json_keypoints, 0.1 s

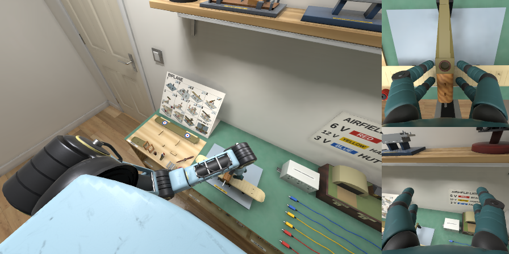R 444 -306 588, 94 18 -29, 17 -98 -5, 112, tips 19 -66 131, 19 66 131, -19 66 131, -19 -66 131. L 416 3 93, 14 1 -99, -3 -100 -2, 41, tips 19 28 131, 19 -29 131, -19 -28 131, -19 29 131. Base. Head 33 52. Camera 116 39 729, 52 34 -79, 54 -84 0
{"right": {"points": [331.0, -328.1, 623.2, 432.3, -241.7, 591.5, 455.1, -371.2, 584.6], "thumb": [18.6, -65.9, 131.2], "index": [18.6, 65.7, 131.2], "middle": [-18.6, 65.7, 131.2], "ring": [-18.6, -65.7, 131.2]}, "left": {"points": [398.8, 1.4, 211.4, 414.7, -27.8, 92.1, 416.8, 33.3, 93.1], "thumb": [18.6, 28.4, 130.6], "index": [18.6, -29.0, 130.6], "middle": [-18.6, -28.5, 130.6], "ring": [-18.6, 29.1, 130.6]}, "base": [0.0, 0.0, 0.000], "head": [0.576, 0.907]}

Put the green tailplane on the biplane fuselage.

{"right": {"points": [331.0, -328.2, 623.0, 432.4, -241.7, 591.4, 455.1, -371.3, 584.6]}, "left": {"points": [399.2, 1.3, 217.9, 415.1, -28.3, 98.6, 417.2, 33.6, 99.6], "thumb": [18.6, 28.6, 130.5], "index": [18.6, -29.1, 130.6], "middle": [-18.6, -28.4, 130.6], "ring": [-18.6, 28.9, 131.4]}}
